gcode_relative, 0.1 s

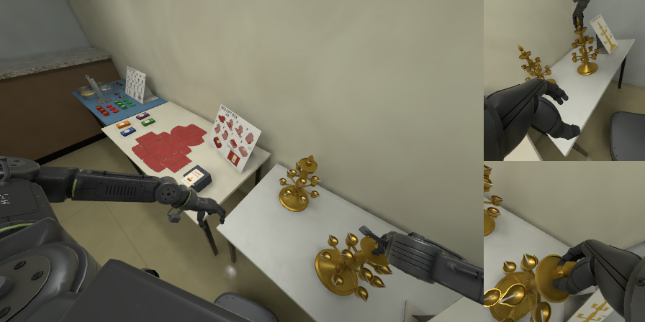R 407 -323 1041, 0 0 -100, 78 -62 0, 21, tips 13 22 105, 20 55 106, 5 56 105, -9 36 47, -18 35 43. L 324 199 1024, -26 -22 -94, -64 77 0, 50, tips 13 -8 105, 20 -70 105, 5 -71 105, -8 -34 55, -18 -33 50. Base. Camera 130 26 1583, 66 22 -72, 32 -95 0

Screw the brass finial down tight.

T1 G91 G1 X0.0 Y0.0 Z0.0 A0.0 B0.0 C0.0 S22.2
T1 M100 (thumb) -1.3 -16.5 4.2
T1 M100 (index) 1.7 8.9 2.2
T1 M100 (middle) 0.4 8.2 2.9
T2 G91 G1 X0.0 Y0.0 Z0.0 A0.0 B0.0 C0.0 S50.1
